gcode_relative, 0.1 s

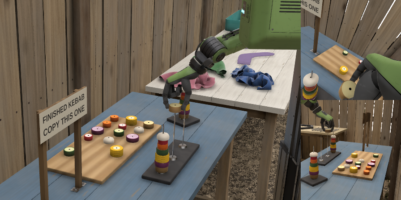R 265 -258 209, 7 20 -98, 95 -32 0, 23, tips 15 21 124, 15 72 126, 6 45 62, -10 43 56. Base. Camera 485 1280 802, -8 -93 -35, -100 8 3

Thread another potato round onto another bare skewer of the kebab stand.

G91 G1 X-0.3 Y0.0 Z-1.4 A0.0 B0.0 C0.0 S7.4
